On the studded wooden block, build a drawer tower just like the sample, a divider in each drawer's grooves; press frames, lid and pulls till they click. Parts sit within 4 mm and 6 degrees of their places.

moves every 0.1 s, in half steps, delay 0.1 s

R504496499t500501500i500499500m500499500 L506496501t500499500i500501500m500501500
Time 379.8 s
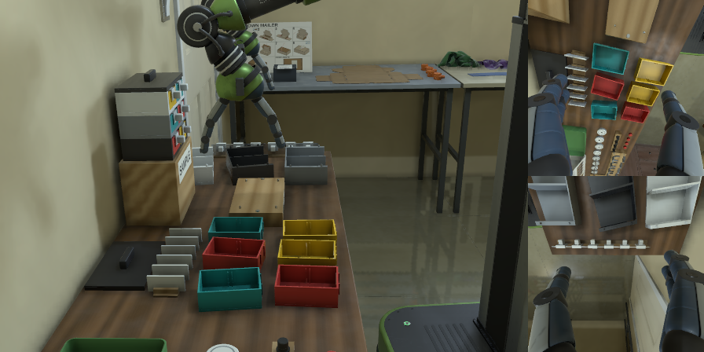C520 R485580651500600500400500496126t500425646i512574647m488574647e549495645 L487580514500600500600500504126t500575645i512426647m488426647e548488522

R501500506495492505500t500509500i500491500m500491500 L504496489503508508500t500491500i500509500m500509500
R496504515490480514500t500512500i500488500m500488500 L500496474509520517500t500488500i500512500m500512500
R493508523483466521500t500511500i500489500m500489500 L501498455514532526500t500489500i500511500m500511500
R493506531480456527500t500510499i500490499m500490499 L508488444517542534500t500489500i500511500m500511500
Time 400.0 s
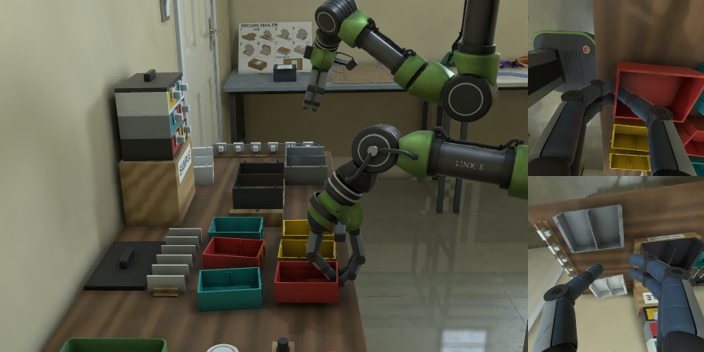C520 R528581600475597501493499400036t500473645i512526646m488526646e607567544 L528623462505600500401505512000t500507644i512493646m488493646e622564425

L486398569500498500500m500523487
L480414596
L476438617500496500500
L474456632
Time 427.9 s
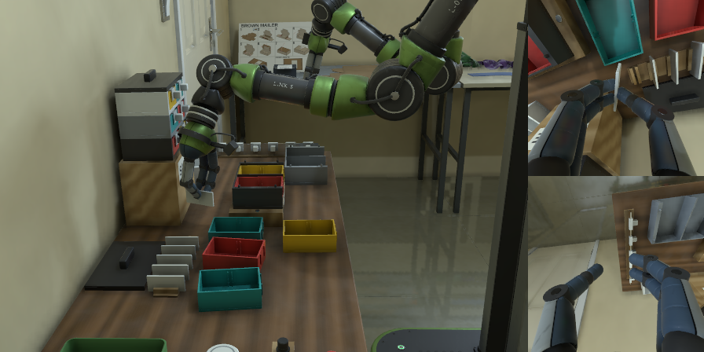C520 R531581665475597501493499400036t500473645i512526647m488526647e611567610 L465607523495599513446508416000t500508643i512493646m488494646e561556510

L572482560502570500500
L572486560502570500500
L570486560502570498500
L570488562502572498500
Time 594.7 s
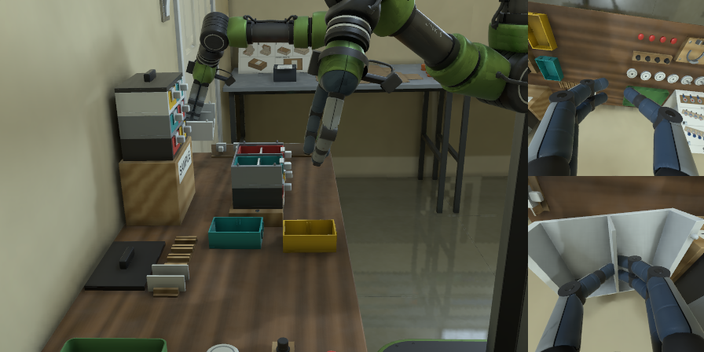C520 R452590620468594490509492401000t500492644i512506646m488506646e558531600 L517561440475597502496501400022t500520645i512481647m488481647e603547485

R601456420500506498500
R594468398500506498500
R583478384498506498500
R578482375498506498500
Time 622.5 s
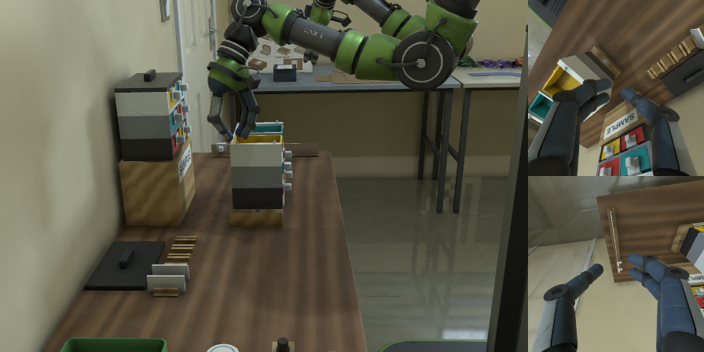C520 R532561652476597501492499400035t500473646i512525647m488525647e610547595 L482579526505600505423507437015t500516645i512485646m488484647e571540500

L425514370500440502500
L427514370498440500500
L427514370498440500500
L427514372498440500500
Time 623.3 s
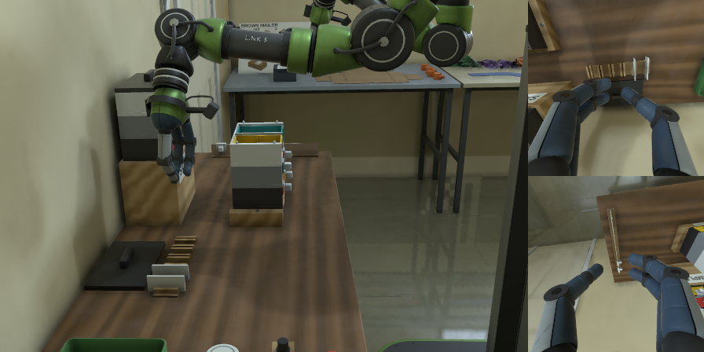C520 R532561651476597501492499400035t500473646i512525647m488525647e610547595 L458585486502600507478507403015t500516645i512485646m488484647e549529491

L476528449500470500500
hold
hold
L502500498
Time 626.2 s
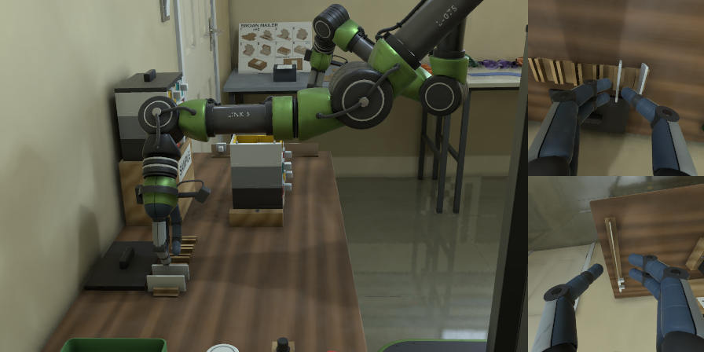C520 R532591651476597501491499400035t500473646i512525647m488525647e610577595 L453620477501600507494507400015t500516645i512485646m488484647e540552488

L503534495
L504526497
hold
hold
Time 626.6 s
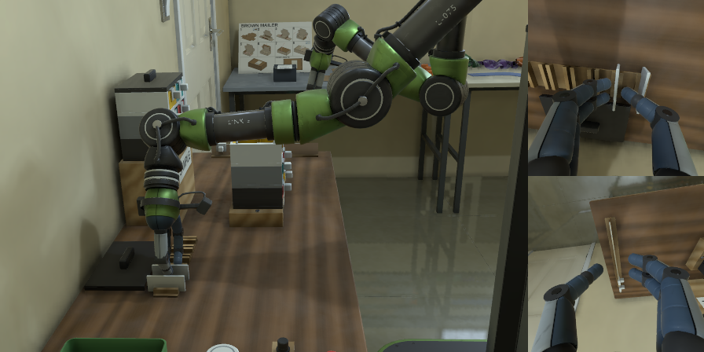C520 R532591651476597501491499400035t500473646i512525647m488525647e610577595 L453625477501600507494507400015t500516645i512485646m488484647e539552487

hold
hold
L502500500t500495500i500504500m500505500
L502502500
Lt500495500i500504500m500505500
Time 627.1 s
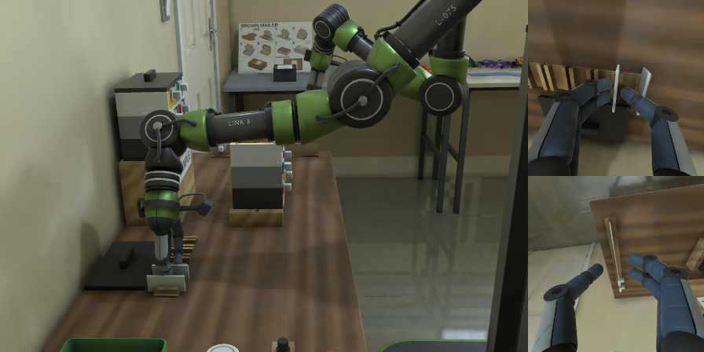C520 R532591651476597501491499400035t500473646i512525647m488525647e610577595 L454626477501600507494507400011t500514645i512486646m488486647e539552487

Lt500495500i500505500m500505500
Lt500495500m500505500
Lt500495500i500505500m500505500
Lt500495497i500504498m500505498
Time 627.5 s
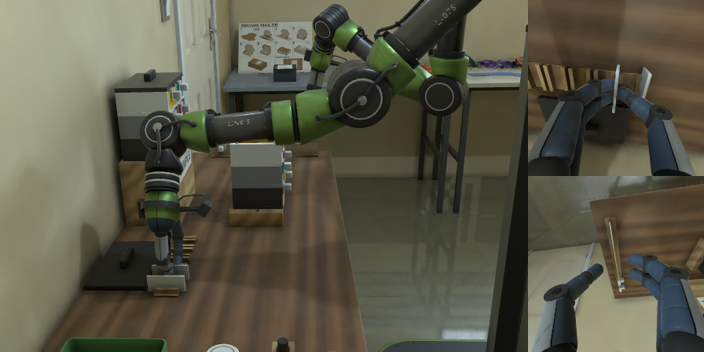C520 R532591651476597501491499400035t500473646i512525647m488525647e610577595 L453626477500600507494507400002t500509646i512490647m488491647e539552487

L502494500t500483490i500513493m500514493
L502470502500504500500t500473482i500522488m500522487
L503436504500512500500t500470480i500524487m500524486
L511404517500528500500t500472481
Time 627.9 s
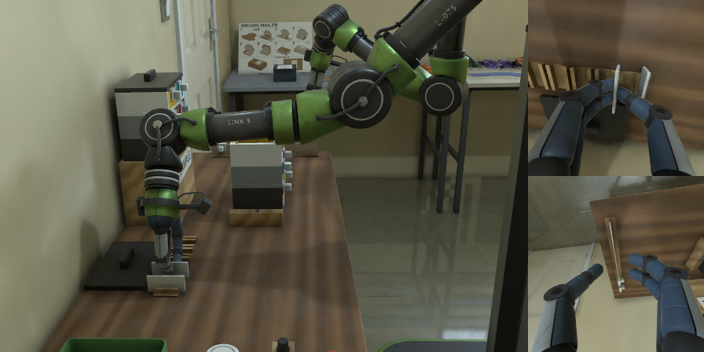C520 R532591651476597501491499400035t500473646i512525647m488525647e610577595 L453624477501600507493507400000t500507644i512492646m488492646e539552487

L521384531500544500500
L533378554500556500500
L543380570502562500500t500473482
L552388585502564498500
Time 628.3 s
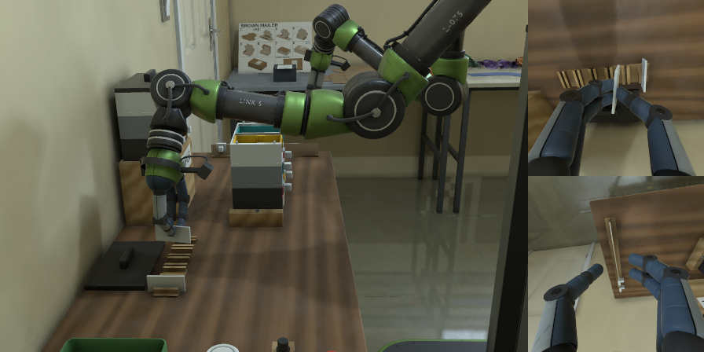C520 R532591651476597501491499400035t500473646i512525647m488525647e610577595 L456607482502600507471507405000t500506644i512492646m488492646e545557489

L557398594502566498500
L560406602502566498500
L563414608502566498500
L564422614502566498500
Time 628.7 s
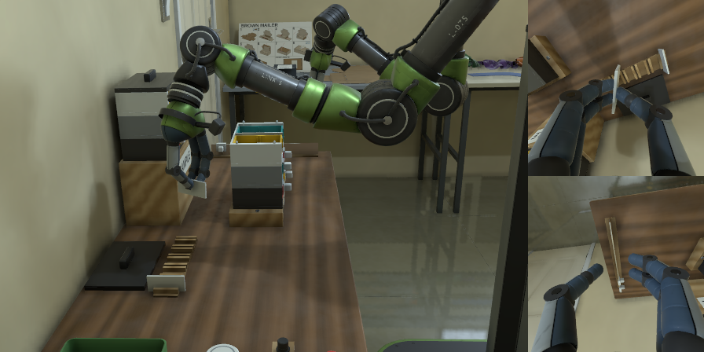C520 R532591651476597501491499400035t500473646i512525647m488525647e610577595 L465590497505600506439508421000t500506644i512492646m488492646e553562493

L567432617502566498500
L569444621502566498500
L572456624502566498500
L574468626502566498500
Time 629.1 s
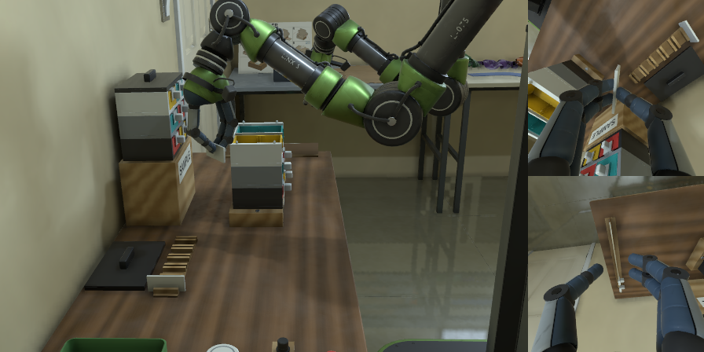C520 R532591651476597501491499400035t500473646i512525647m488525647e610577595 L475580516508600504415509447000t500506644i512492646m488492646e558564499

L575480628502566498500
L575490628502564498500
L572498622502562498500
L563514604502556498500
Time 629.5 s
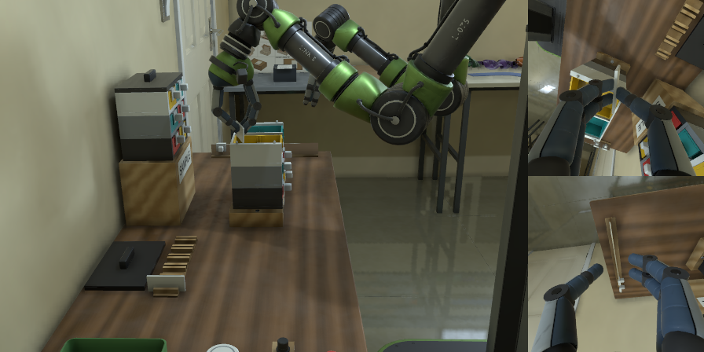C520 R532591652476597501491499400035t500473646i512525647m488525647e610577595 L487577536509600501402510481000t500506644i512492646m488492646e563566505

L549526581502546498500
L532526550502532498500
Lt500474484i500525486m500525486
hold
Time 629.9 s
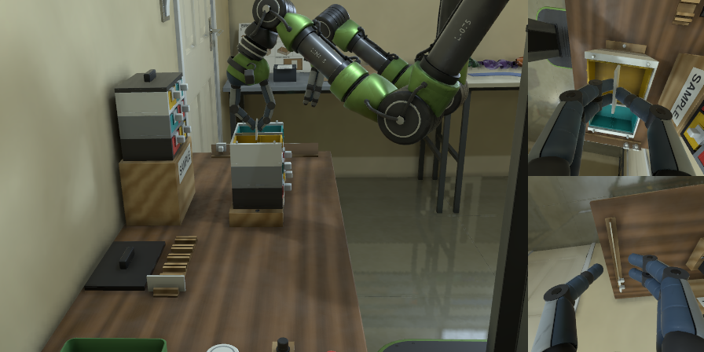C520 R532591652476597501491499400035t500473646i512525647m488525647e610577595 L494580549511599499401511505000t500506643i512492646m488492646e568567508

hold
hold
L502498500
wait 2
L500500500490500498500
L500502500481500495500
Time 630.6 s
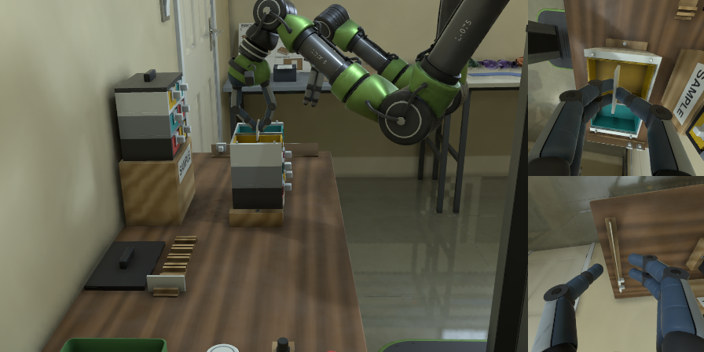C520 R532591652476597501491499400035t500473646i512525647m488525647e610577595 L494581550511599499401511507000t500506643i512492646m488492646e568567508

L500506502481500495500
L500510502
L502508502494500499500
L502506502
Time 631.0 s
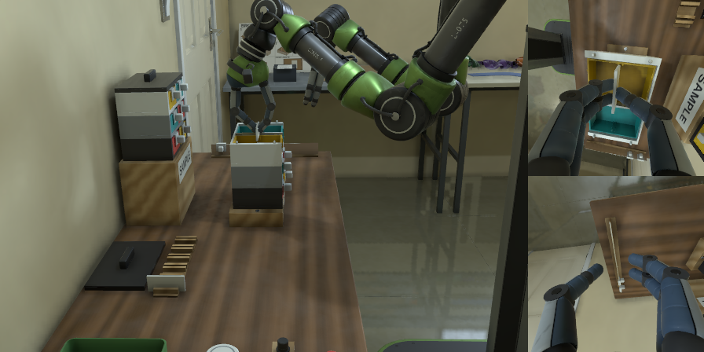C520 R532591652476597501491499400035t500473646i512525647m488525647e610577595 L494582550514599490401514505000t500506643i512492646m488492646e566565511

L502504498510500500500
L501506494520500499500
L501506492520500499500
L501506492514500500500
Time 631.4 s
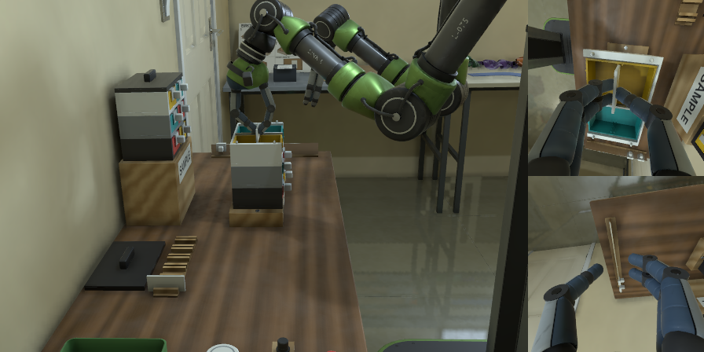C520 R532591652476597501492499400035t500473646i512525647m488525647e610577595 L494583550514599493401514506000t500506643i512492646m488492646e567566510

L501504494t500475485i500526485m500526485
L499502496
L496502499
L496502499
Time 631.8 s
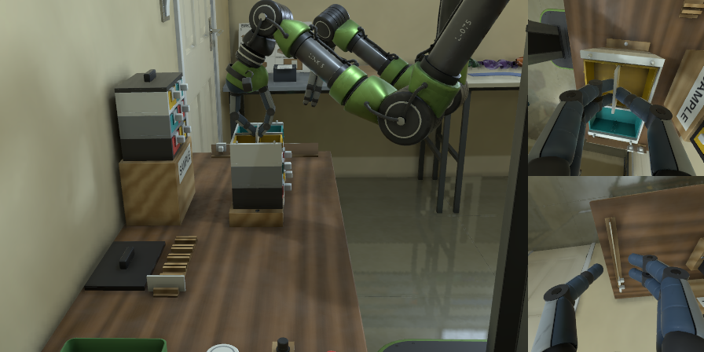C520 R532591652476597501491499400035t500473646i512525647m488525647e610577595 L494584549514599499401514507000t500506644i512492646m488492646e568567508

L500502498
L504504497
hold
hold
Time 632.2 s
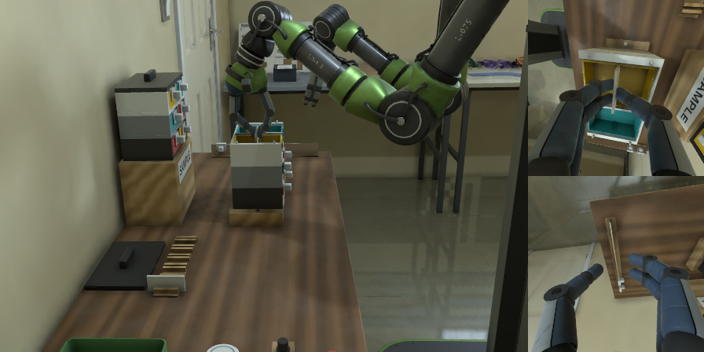C520 R532591652476597501491499400035t500473646i512525647m488525647e610577595 L493585549514599499401514507000t500506644i512492646m488492646e568567508

hold
hold
L502508498
L502518498
L504526497
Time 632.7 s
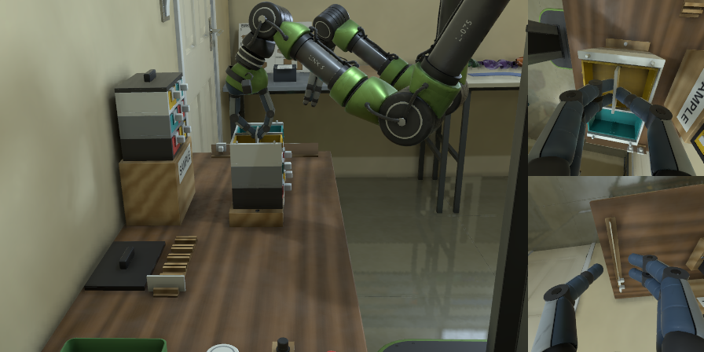C520 R532591652476597501492499400035t500473646i512525647m488525647e610577595 L494585549514599499401514507000t500506644i512492646m488492646e568567508

L504530497
L502528498
L502524498
L502516498
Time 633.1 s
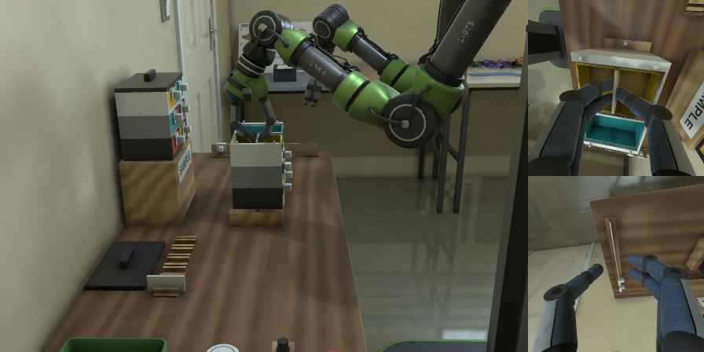C520 R532591652476597501491499400035t500473646i512525647m488525647e610577595 L494590549514599499401514507000t500506644i512492646m488492646e570568507

hold
Lt500476486
hold
hold
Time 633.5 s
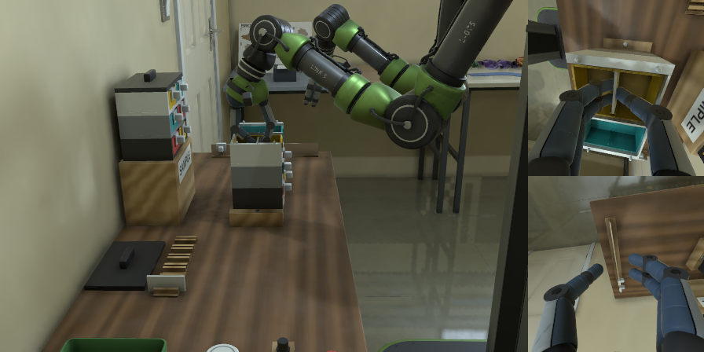C520 R532591652476597501491499400035t500473646i512525647m488525647e610577595 L494591549514599499401514507000t500506644i512492646m488492646e570568506

Lt500487494i500514493m500514493
L502502498t500499500i500501500m500501500
Lt500501500i500499500m500499500
L502502500t500503500i500498500m500498500
L502500500t500504500i500497500m500497500
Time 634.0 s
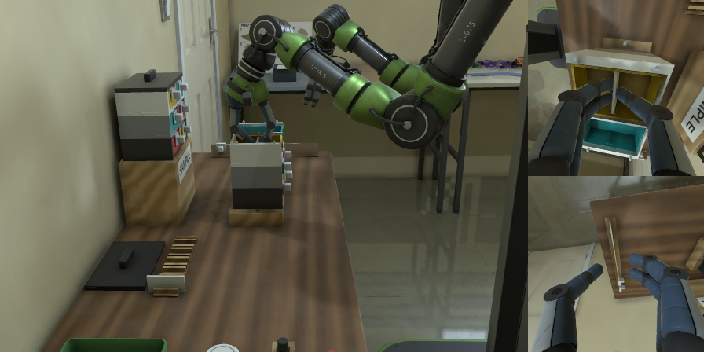C520 R532591652476597501491499400035t500473646i512525647m488525647e610577595 L494591549514599499401514507001t500508644i512490647m488490647e570568506

L502492500t500506500i500495499m500495499
L502466498t500506501i500496500m500495500
L499440494500498500500m500497500
L487430470500484500500t500503501
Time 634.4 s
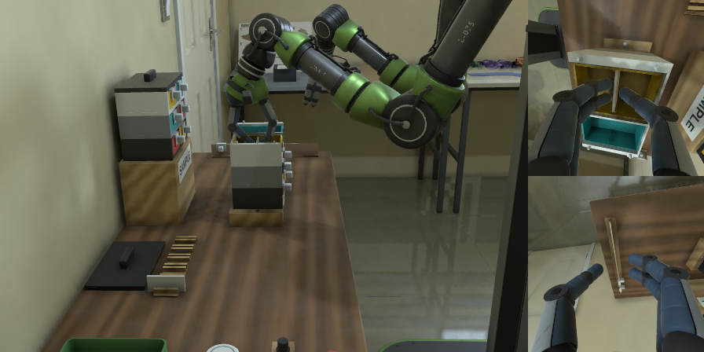C520 R532591652476597501491499400035t500473646i512525647m488525647e610577595 L494589549514599499401514507012t500514645i512485646m488485646e570568506

L472436440500466500500
L458464409500452502500
L449494391500444502500
L445518379498440502500
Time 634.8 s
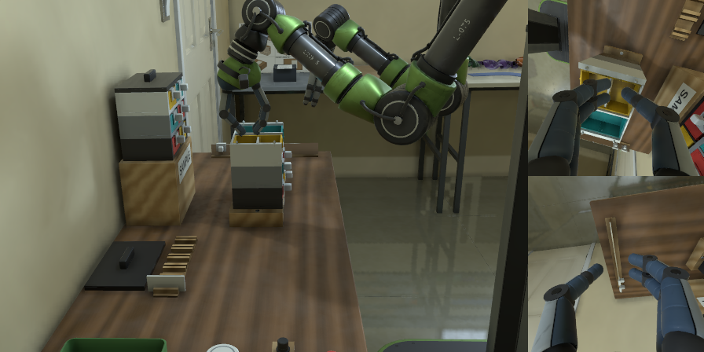C520 R532591652476597501492499400035t500473646i512525647m488525647e610577595 L489581540513599502401513489014t500516645i512485646m488485646e565566506

L442528375498440502500
L442532373499440504500
L442534373497440505500
L442536373496440503500
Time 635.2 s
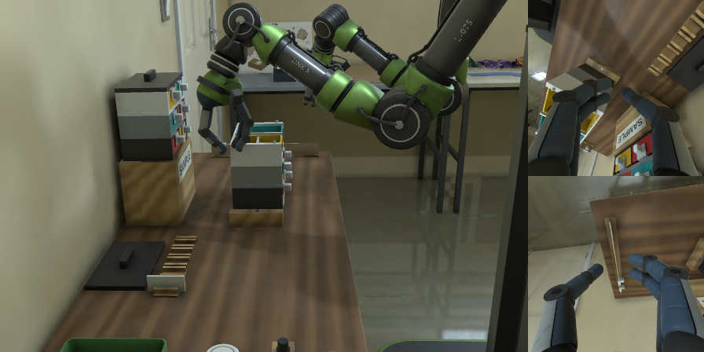C520 R532591651476597501492499400035t500473646i512525647m488525647e610577595 L479585521511599506410513458014t500516645i512485646m488485646e562566500

L442536375496438503500
L442538375496438503500
L443542377496438503500
L443548379496440503500
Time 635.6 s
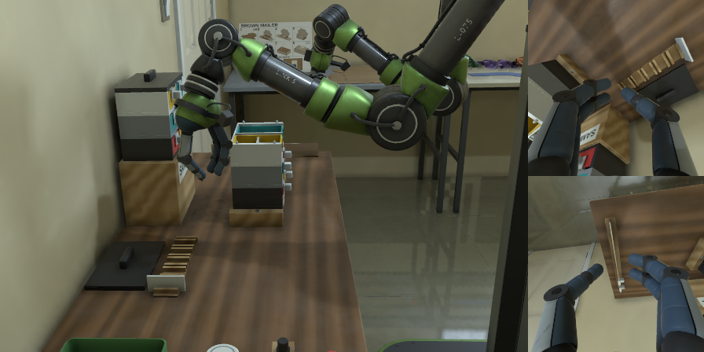C520 R532591651476597501492499400035t500473646i512525647m488525647e610577595 L470591502508599508429511430014t500516645i512485646m488485646e558565495

L443552381496440503500
L446562385496440503500
L449570391496440503500
L454582400496440503500
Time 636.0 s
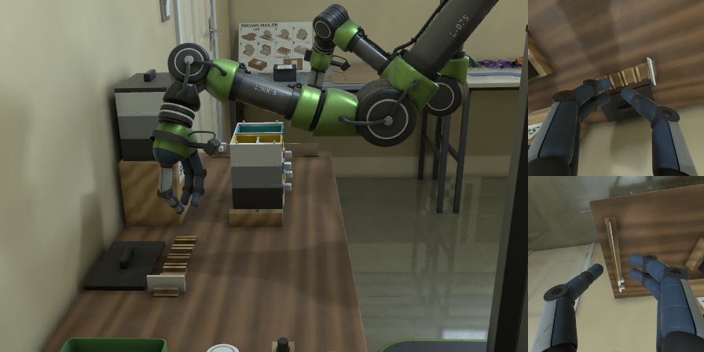C520 R532591651476597501492499400035t500473646i512525647m488525647e610577595 L460600483505600509456510411014t500516645i512485646m488485646e551561489

L462588413496442503500
L471588434496448503500
L483580456496458503500
L492556475496472503500
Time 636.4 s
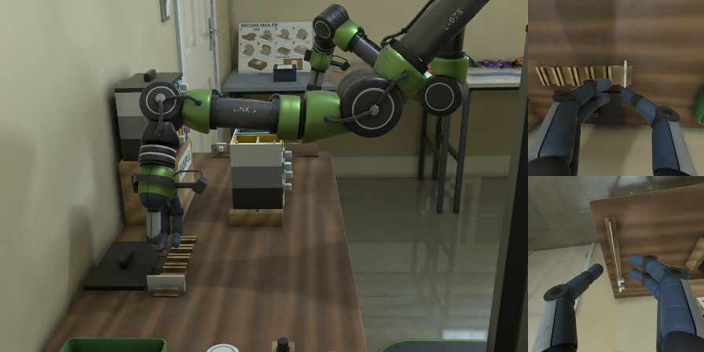C520 R532591651476597501492499400035t500473646i512525647m488525647e610577595 L454614470502600508485508401014t500516645i512485646m488485646e543555485

L498530488
hold
L502502500500498500500
hold
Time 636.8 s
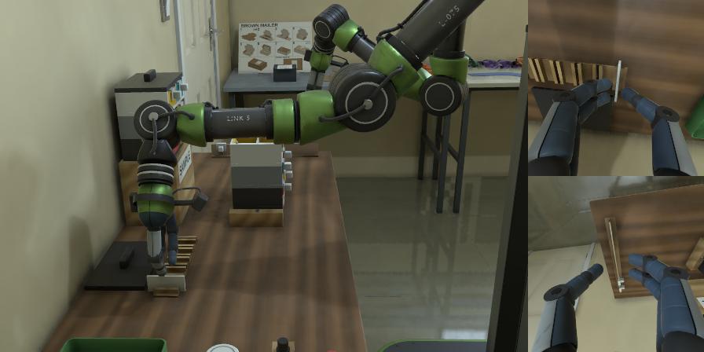C520 R532591651476597501491499400035t500473646i512525647m488525647e610577595 L453619468500600507494507400014t500516645i512485646m488485646e540552484

hold
L502498500
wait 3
L502496502
hold
hold
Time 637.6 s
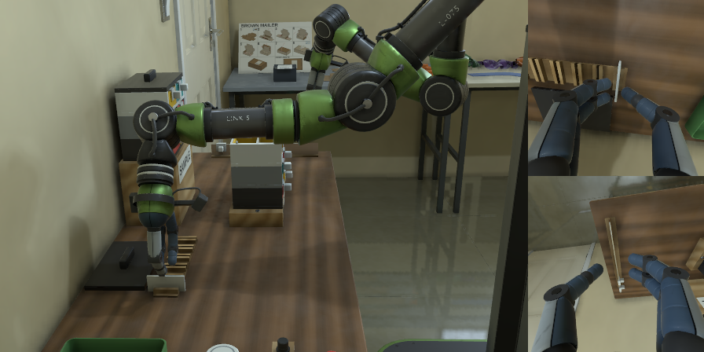C520 R532591651476597501491499400035t500473646i512525647m488525647e610577595 L453619468500600507494507400014t500516645i512485646m488485646e540552484

hold
L502510498
L504522497
L503532495
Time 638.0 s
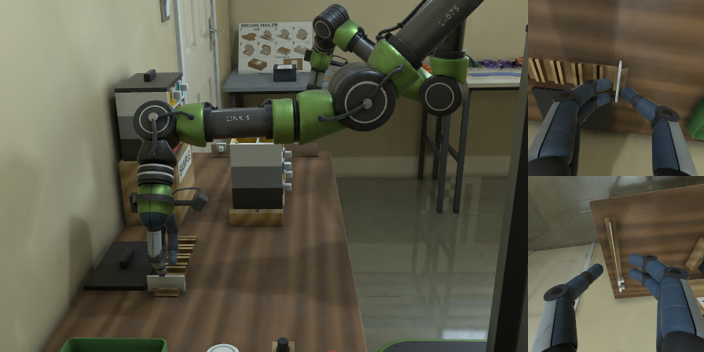C520 R532591651476597501491499400035t500473646i512525647m488525647e610577595 L453620468500600507494507400014t500516645i512485646m488485646e540552484

L504536497
L502526498
hold
hold
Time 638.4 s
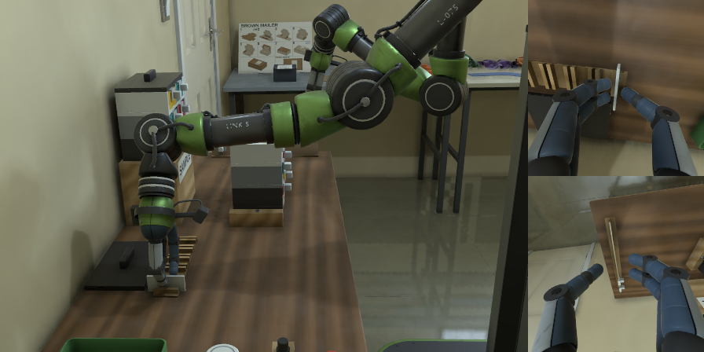C520 R532591651476597501491499400035t500473646i512525647m488525647e610577595 L453625468501600507494507400014t500516645i512485646m488485646e539551483

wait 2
L502500500t500496500i500503500m500504500
L502502500i500504500m500505500
Lt500496500i500504500
Lt500496500i500504500m500505500
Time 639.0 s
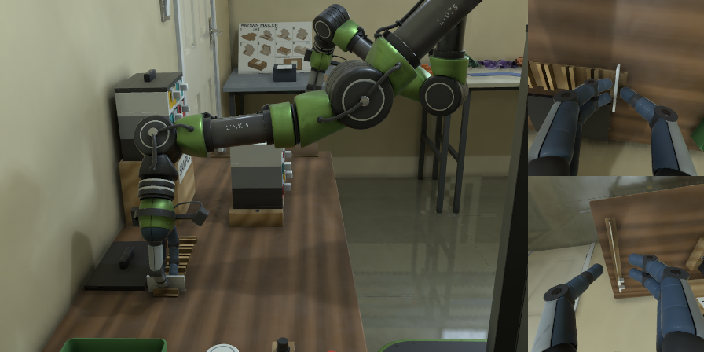C520 R532591651476597501491499400035t500473646i512525647m488525647e610577595 L453626468500600507494507400010t500514645i512487646m488488647e538551483

Lt500496500i500504500m500505500
Lt500496500i500505500m500505500
Lt500501500i500505500m500501500
L504494499500502500500t500495498i500504499m500505498
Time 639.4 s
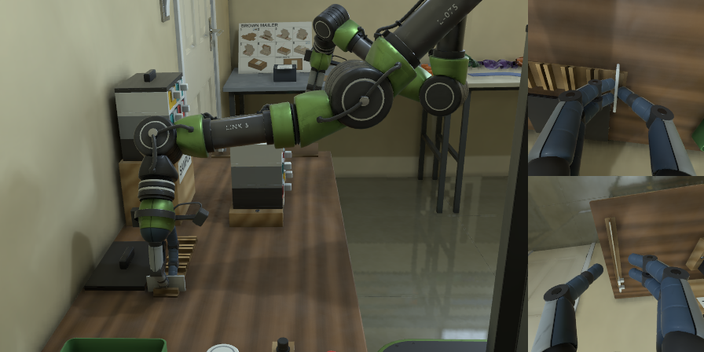C520 R532591651476597501491499400035t500473646i512525647m488525647e610577595 L453626468500600507494507400002t500510646i512491647m488492647e538551483

L504468501500504500500t500482491i500512494m500514493
L505436505500510500500t500471482i500520489m500522488
R502498500 L510402523500522500500t500470480i500523487m500525486
L519384546500536500500i500523487
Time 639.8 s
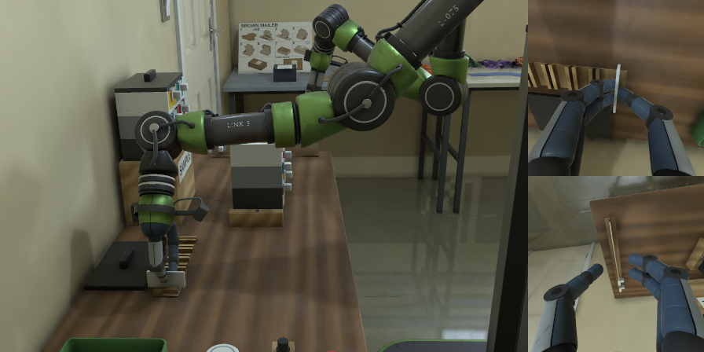C520 R532591651476597501491499400035t500473646i512525647m488525647e610577595 L453622468501600507492507401000t500508644i512493646m488493646e540552484

L531384572502546500500t500472482i500524486m500525486
L541390593502550500500
L547404608502552500500
L553414617502554498500
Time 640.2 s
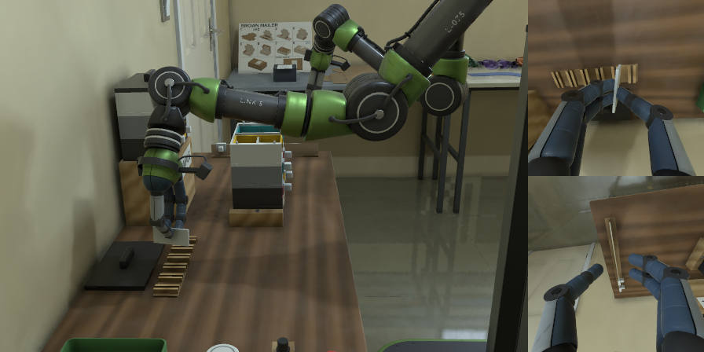C520 R532591651476597501491499400035t500473646i512525647m488525647e610577595 L456605477502600507471507404000t500507644i512493646m488493646e547558487

L555424623502554498500
L556428627502554498500
L554430629502554498500
L554432629502554498500
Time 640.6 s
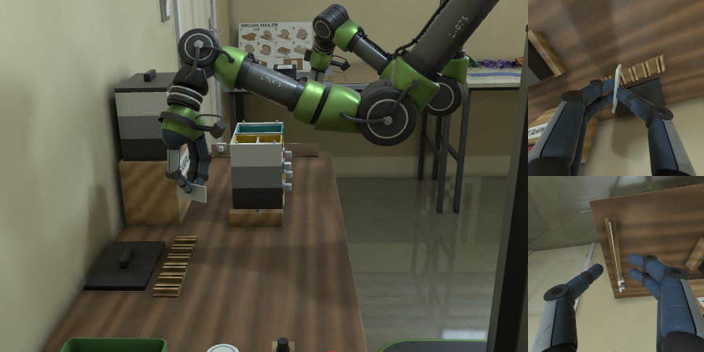C520 R532591651476597501491499400035t500473646i512525647m488525647e610577595 L464592496504600507445508417000t500507644i512493646m488493646e553562493

L556432627502552498500
L556432627502552498500
L556434629502552498500
L557438631502554498500
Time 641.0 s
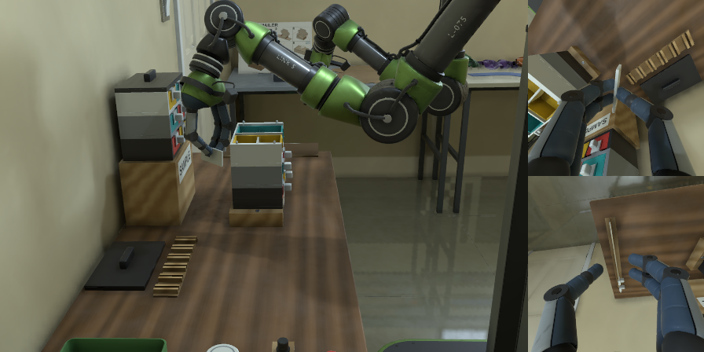C520 R532591651476597501491499400035t500473646i512525647m488525647e610577595 L473581516507600505424509436000t500507644i512493646m488493646e556563501

L557446633502554498500
L557456635502554498500
L560472636502552498500
L560490636502552498500
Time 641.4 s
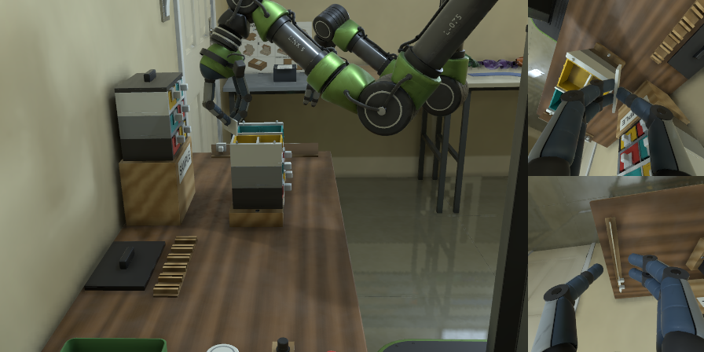C520 R532591652476597501491499400035t500473646i512525647m488525647e610577595 L482572537509600503408509461000t500507644i512493646m488493646e558562509

L559512635502552498500
L556532629502550500500
L549548606502546500500
L537556579502538500500
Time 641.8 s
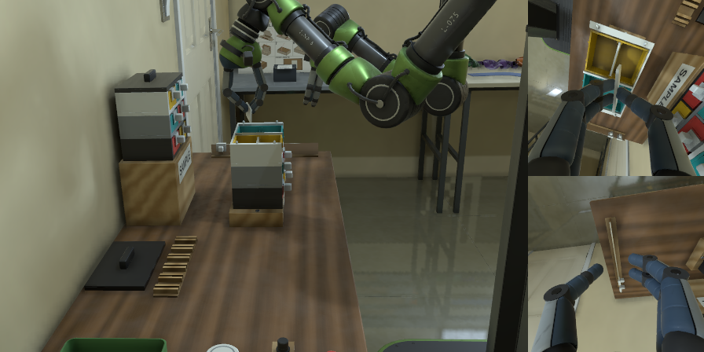C520 R532591652476597501491499400035t500473646i512525647m488525647e610577595 L492574561511599500401510492000t500507644i512493646m488493646e563561518

L523542547502526500500t500473483m500526485
hold
L507510507
hold
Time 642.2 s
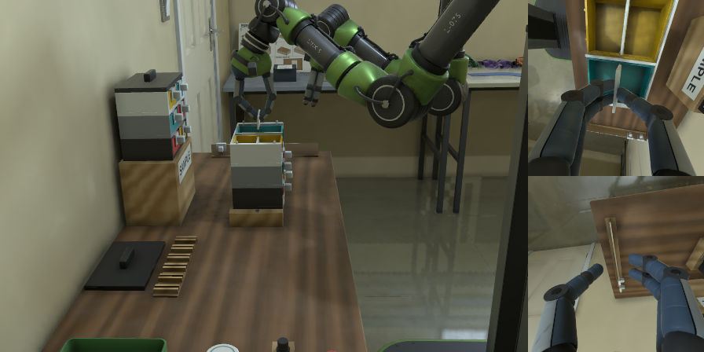C520 R532591652476597501491499400035t500473646i512525647m488525647e610577595 L495580569511599499401511505000t500507644i512493646m488493646e565562519

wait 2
L502498498
hold
L501498496
hold
L501498496
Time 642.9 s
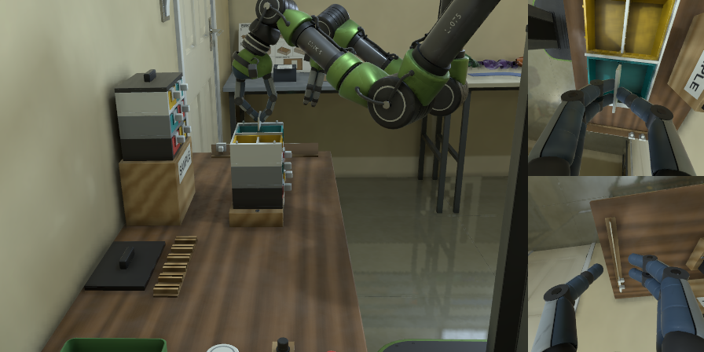C520 R532591652476597501491499400035t500473646i512525647m488525647e610577595 L495581570511599499401511506000t500507644i512493646m488493646e565562518

Lt500473484i500525485
hold
hold
L502500500493500497500
L502500500489500496500
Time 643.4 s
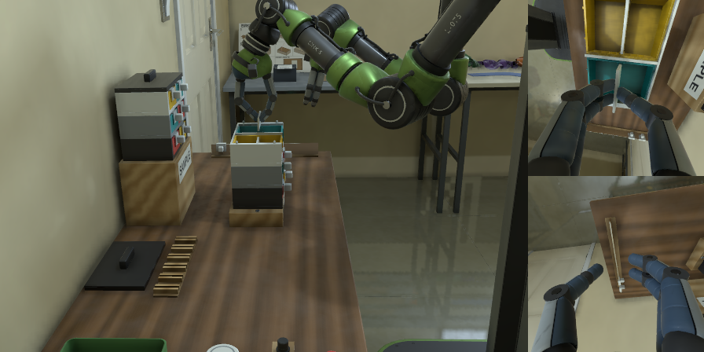C520 R532591652476597501491499400035t500473646i512525647m488525647e610577595 L495581569511599499401511506000t500507644i512493646m488493646e565562518

L500500502483500495500
L500500502483500497500
L502504502488500498500
L502508500
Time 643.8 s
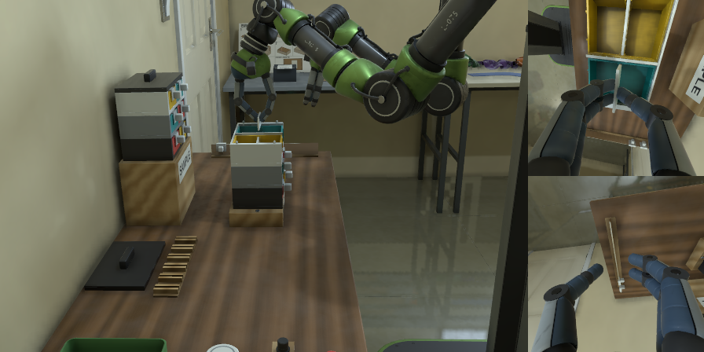C520 R532591652476597501491499400035t500473646i512525647m488525647e610577595 L495581570513599491401514505000t500507644i512493646m488493646e563560521

L504508501
L502506502500500500500
L502504498512500498500
L501506494520500499500
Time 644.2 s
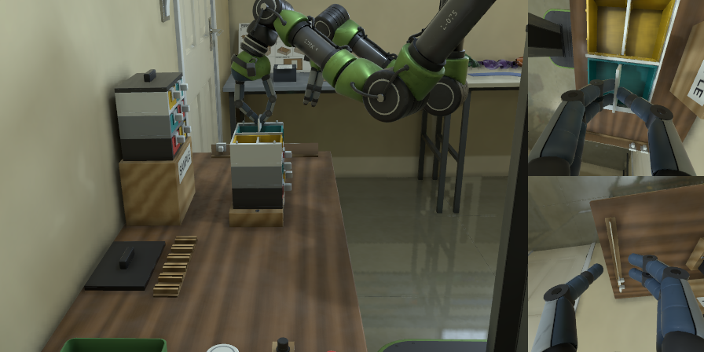C520 R532591652476597501491499400035t500473646i512525647m488525647e610577595 L495582570514598489401514505000t500507644i512493646m488493646e563560522

L503506491520500499500
L503506491
L499504494
hold
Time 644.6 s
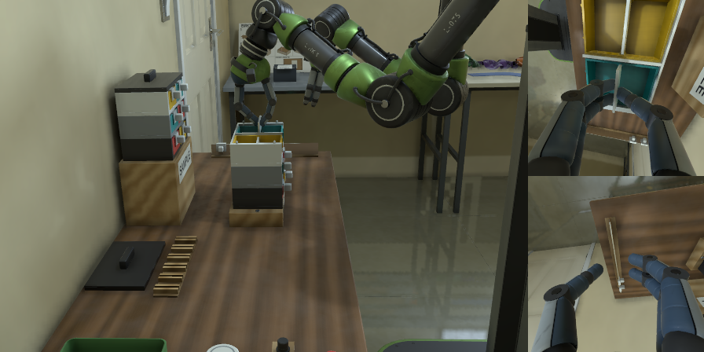C520 R532591651476597501492499400035t500473646i512525647m488525647e610577595 L495583570514599498401514506000t500507644i512493646m488493646e564562519

L496502499502500500500
L496500499
L500502498
L504504497
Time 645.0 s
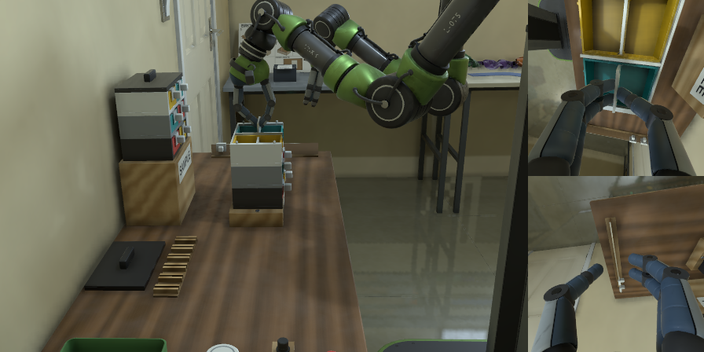C520 R532591652476597501491499400035t500473646i512525647m488525647e610577595 L495584570515599499401515506000t500507644i512493646m488493646e564562518

hold
L504502497
hold
hold
L504508497
